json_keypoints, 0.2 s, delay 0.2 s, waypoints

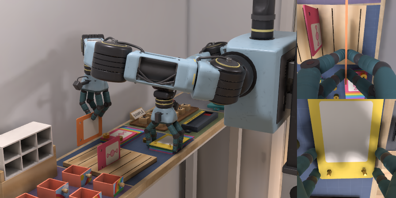R 380 -35 841, 0 0 -100, -100 1 0, 84, tips 19 -50 131, 19 51 131, -19 50 131, -19 -50 131. L 531 146 976, 1 0 -100, 100 -5 1, 0, tips 18 5 130, 19 -6 130, -19 -6 131, -19 5 130. Base. Camera -336 1298 1455, 48 -83 -29, -87 -50 -1
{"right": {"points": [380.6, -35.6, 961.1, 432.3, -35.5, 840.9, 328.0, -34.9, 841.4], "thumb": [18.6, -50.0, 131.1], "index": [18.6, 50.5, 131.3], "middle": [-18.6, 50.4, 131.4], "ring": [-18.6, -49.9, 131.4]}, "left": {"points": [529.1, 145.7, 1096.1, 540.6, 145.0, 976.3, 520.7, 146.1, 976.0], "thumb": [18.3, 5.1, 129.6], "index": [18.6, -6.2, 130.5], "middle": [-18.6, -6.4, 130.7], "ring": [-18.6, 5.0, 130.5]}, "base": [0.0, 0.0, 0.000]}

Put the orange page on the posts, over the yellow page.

{"right": {"points": [381.1, -36.1, 958.8, 437.6, -36.2, 838.5, 323.3, -35.4, 839.1], "thumb": [18.6, -55.9, 131.2], "index": [18.6, 56.5, 131.3], "middle": [-18.6, 56.4, 131.4], "ring": [-18.6, -55.9, 131.4]}, "left": {"points": [531.6, 142.0, 1145.7, 531.9, 141.9, 1025.3, 512.1, 139.2, 1026.9], "thumb": [18.4, -24.2, 108.1], "index": [18.6, 34.7, 92.6], "middle": [-18.6, 35.6, 91.7], "ring": [-18.6, -35.4, 91.9]}, "base": [-0.4, 0.2, 0.000]}
